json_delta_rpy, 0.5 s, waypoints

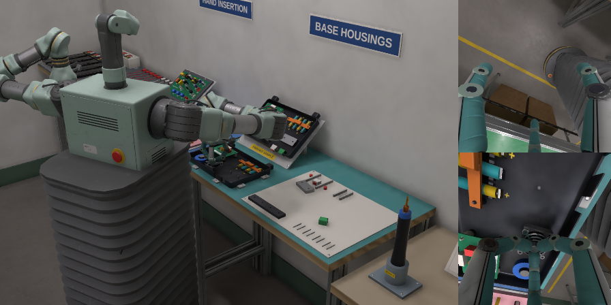R 451 -60 808, 2 1 -100, -78 63 -1, 9, tips 0 -13 132, 11 7 132, -10 5 132. L 219 421 1041, 0 0 -100, 56 -83 0, 142, tips 0 82 147, 71 -41 147, -71 -41 147. Base. Camera -1076 -988 1711, 78 44 -44, 48 -88 -2

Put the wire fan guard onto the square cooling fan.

{"right": {"position": {"x": 0.4, "y": -0.2, "z": -8.3}, "grip": 0.07, "thumb": {"thumb_x": 0.0, "thumb_y": -2.2, "thumb_z": 0.1}, "index": {"index_x": 1.0, "index_y": 1.0, "index_z": 0.0}, "middle": {"middle_x": -1.1, "middle_y": 1.0, "middle_z": 0.0}}, "left": {"position": {"x": 0.2, "y": -0.4, "z": 0.1}}, "base": {"forward": 0.0, "left": -0.1, "turn_left": -0.1}}
